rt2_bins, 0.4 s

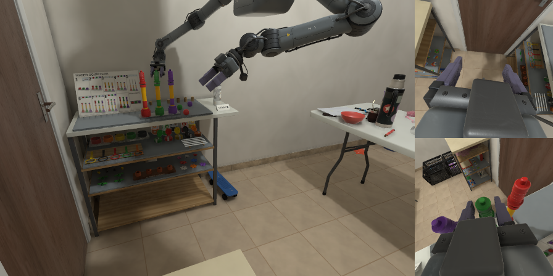R 495 -364 1103, 23 87 -44, 97 -26 1, 47. L 357 321 1162, 78 0 -62, 0 -100 0, 94. Base. Camera 587 1146 1326, -25 -88 -41, -96 27 0

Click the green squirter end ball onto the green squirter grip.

0 127 125 179 124 130 128 97 128 128 128 128 128 128 0 128 128 128
